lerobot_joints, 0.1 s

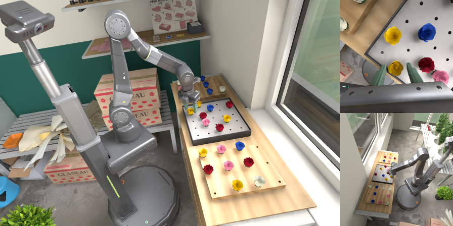R joints 22 21 107 6 46 -41, 390 -190 88, 12 3 -99, 26 -97 0, 52. Torso joints 456. Base. Camera -156 -851 751, 41 67 -62, 79 -60 -12
{"j1.pos": 22.4, "j2.pos": 20.8, "j3.pos": 107.3, "j4.pos": 5.5, "j5.pos": 46.5, "j6.pos": -40.9, "grip.pos": 48, "t1.pos": 456.3, "forward.pos": 0.0, "left.pos": 0.0, "turn_left.pos": 0.0}

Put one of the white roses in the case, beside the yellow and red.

{"j1.pos": 18.6, "j2.pos": 17.2, "j3.pos": 105.2, "j4.pos": 4.6, "j5.pos": 51.8, "j6.pos": -36.2, "grip.pos": 48, "t1.pos": 456.3, "forward.pos": -0.1, "left.pos": 0.1, "turn_left.pos": 0.0}
